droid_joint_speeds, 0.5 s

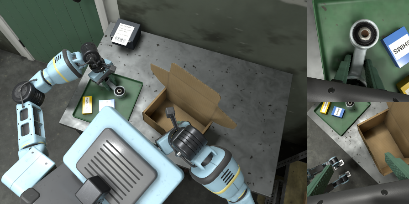R joints 145 31 -62 103 -66 94 13, 435 -56 277, 15 43 -89, 94 -33 0, 110. L joints 113 58 -66 89 -76 94 -63, 551 321 22, -4 -38 -92, -100 9 1, 30. Torso joints 287. Base. Camera 209 -174 1161, 31 23 -92, 57 -82 -1

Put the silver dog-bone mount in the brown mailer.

[0.00, 0.00, 0.00, 0.00, 0.00, 0.00, 0.00, 0.00, -0.01, -0.01, 0.00, 0.00, 0.00, 0.00, -0.01, 1.00, 0.000, 0.000, 0.000, 0.000]
